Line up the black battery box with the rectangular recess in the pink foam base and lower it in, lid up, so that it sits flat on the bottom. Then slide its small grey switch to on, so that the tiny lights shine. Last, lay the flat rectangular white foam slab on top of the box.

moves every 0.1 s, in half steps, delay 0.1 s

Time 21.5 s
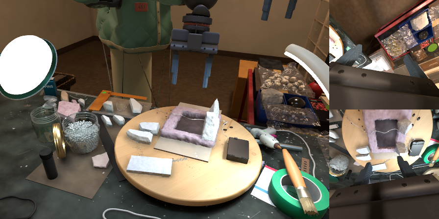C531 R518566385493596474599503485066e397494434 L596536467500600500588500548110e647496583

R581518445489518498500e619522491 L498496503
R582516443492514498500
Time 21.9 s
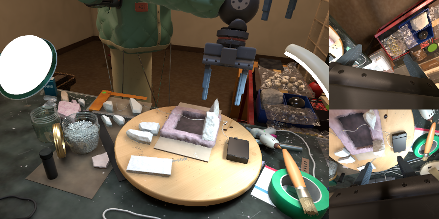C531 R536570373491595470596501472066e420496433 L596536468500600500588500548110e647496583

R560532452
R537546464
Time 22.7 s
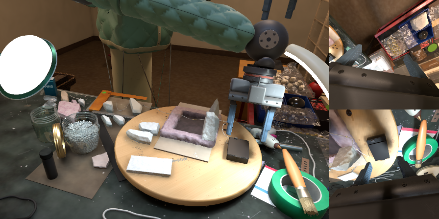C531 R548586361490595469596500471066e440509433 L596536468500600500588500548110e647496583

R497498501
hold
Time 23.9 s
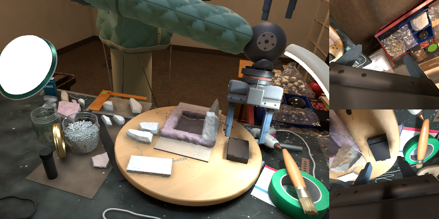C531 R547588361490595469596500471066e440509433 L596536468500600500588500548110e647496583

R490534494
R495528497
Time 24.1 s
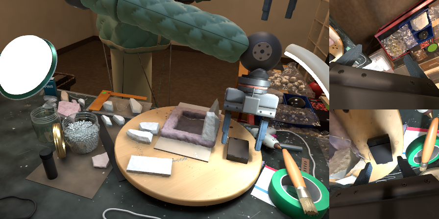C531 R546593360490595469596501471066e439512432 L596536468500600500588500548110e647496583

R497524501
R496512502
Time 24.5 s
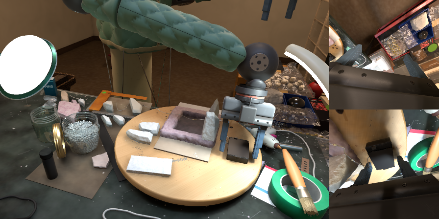C531 R546597360490595469596500471066e439515432 L596536468500600500588500548110e647496583

R497496501500500500476
hold
hold
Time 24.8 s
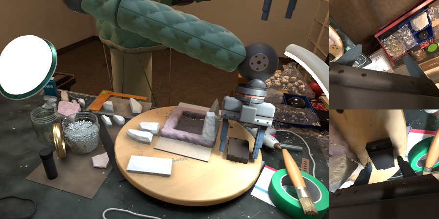C531 R546597359490595469596500471066e439515432 L596536468500600500588500547110e647496583

hold
hold
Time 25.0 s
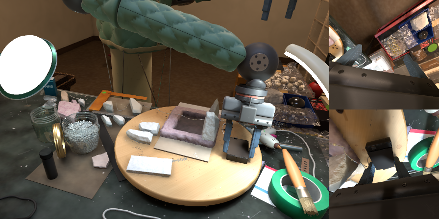C531 R546597359490595469596501471049e439515432 L596536468500600500588500547110e647496583

hold
R499496502498500499492
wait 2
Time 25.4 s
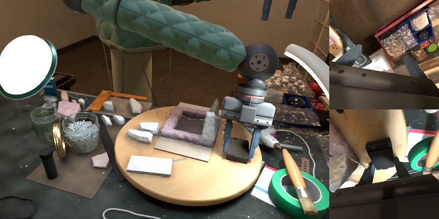C531 R546597360490594469596500471049e439515432 L596536468500600500588500548110e647496583

hold
R497498501
R497494501
R498472503
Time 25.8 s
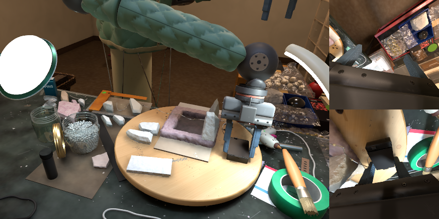C531 R546597360490594468596500471049e439515432 L596536468500600500588500548110e647496583

R498446508
R499422518
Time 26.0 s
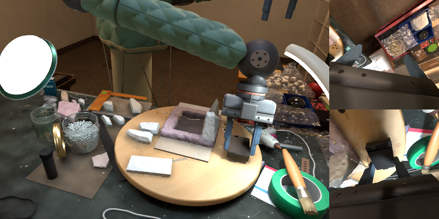C531 R546594360491594468596500471049e439514432 L596536468500600500588500548110e647496583

R496408527e504464505
R486406540e488458505
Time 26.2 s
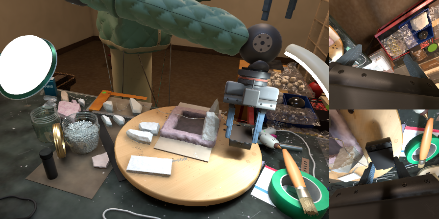C531 R546585362491594468596500472049e437509432 L596536468500600500588500548110e647496583

R471418550e470458503
R444450556503502499500
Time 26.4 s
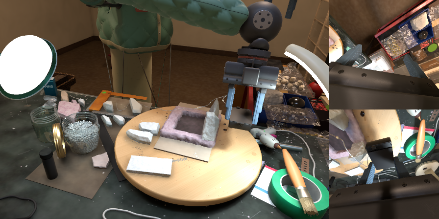C531 R544575367491594468596500472049e434503433 L596536468500600500588500548110e647496583

R424476560
R413494558502502501500
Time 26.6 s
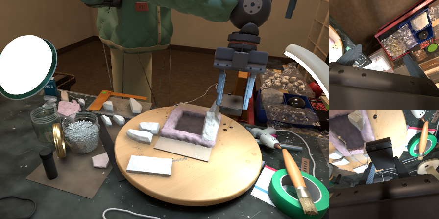C531 R538571373491594468596499471049e426498433 L596536468500600500588500547110e647496583

R411502557502504501500
R425518549
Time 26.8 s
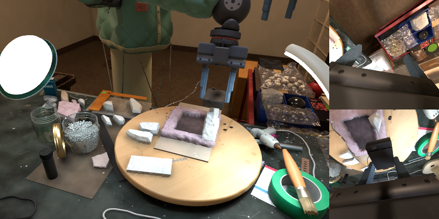C531 R529571379491594468596500470049e416496433 L596536468500600500588500548110e647496583

R439536541
R465554524
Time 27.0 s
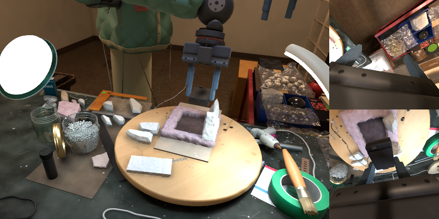C531 R521573384490594469595500469049e407496433 L596536468500600500588500548110e647496583

R488566509e511532493
R499564502 L500498500
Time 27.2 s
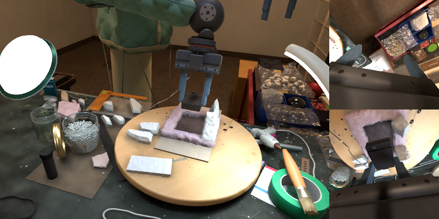C531 R518580386490595469595500469049e403498433 L596536468500600500588500548110e647496583

R502546501
R499524502
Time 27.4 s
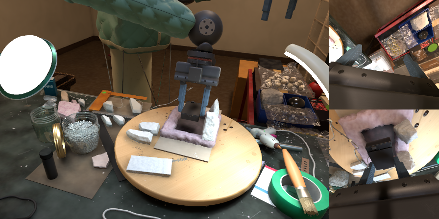C531 R519587386490595469595500469049e404501432 L596536467500600500588500547110e647496583

R496504502
hold
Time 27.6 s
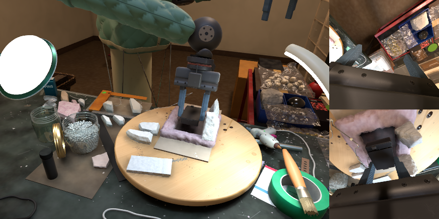C531 R519589386490595469595500469049e405502432 L596536468500600500588500547110e647496583

L496496502
hold
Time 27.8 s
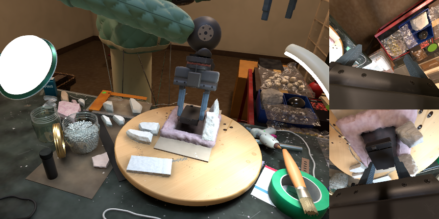C531 R518589386490595469595500469049e404502432 L596536468500600500588500548110e647496583

hold
R500496500
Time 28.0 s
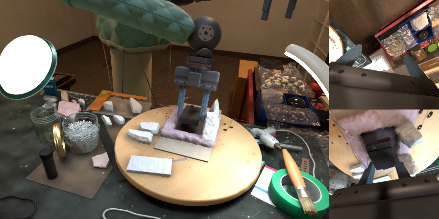C531 R518589386490595469595500469049e404502432 L596536468500600500588500548110e647496583

R502496501
R501496503
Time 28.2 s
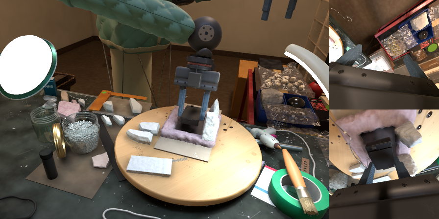C531 R519589386490595469595500469049e405502432 L596536468500600500588500548110e647496583

hold
hold
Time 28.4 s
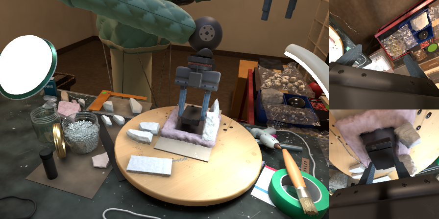C531 R519589386490595469595500469049e405502432 L596536468500600500588500548110e647496583

hold
hold
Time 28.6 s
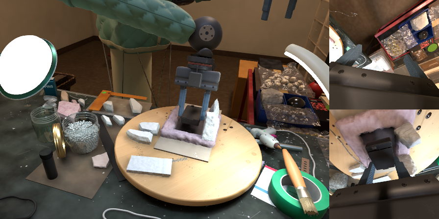C531 R519589386490595469595500469049e405502432 L596536468500600500588500548110e647496583

hold
hold
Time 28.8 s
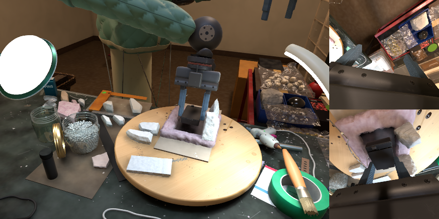C531 R519589386490595469595500469049e405502432 L596536468500600500588500548110e647496583

hold
hold
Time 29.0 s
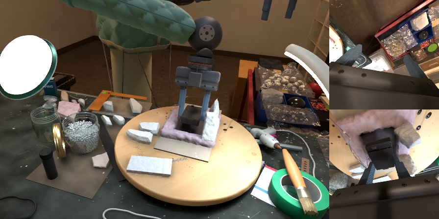C531 R519589386490595469595500469049e405502432 L596536468500600500588500548110e647496583

hold
hold
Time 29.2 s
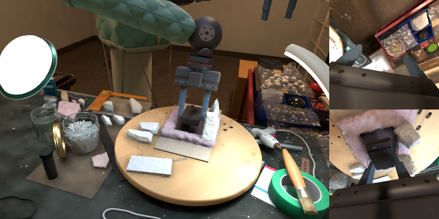C531 R519589386490595469595500469049e405502432 L596536468500600500588500548110e647496583

hold
hold
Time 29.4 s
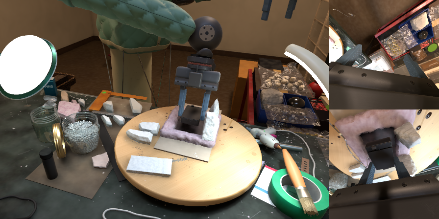C531 R519589386490595469595500469049e405502432 L596536468500600500588500548110e647496583

hold
hold
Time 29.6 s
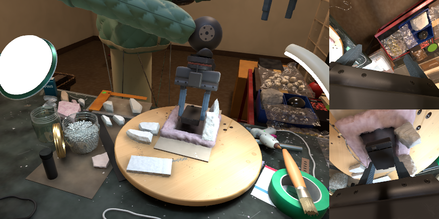C531 R519589386490595469595500469049e405502432 L596536468500600500588500548110e647496583

hold
hold
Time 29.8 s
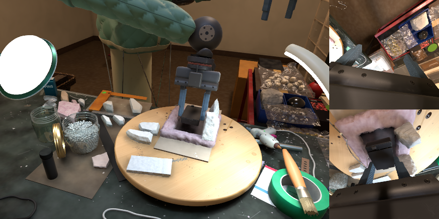C531 R519589386490595469595500469049e405502432 L596536468500600500588500548110e647496583

hold
hold
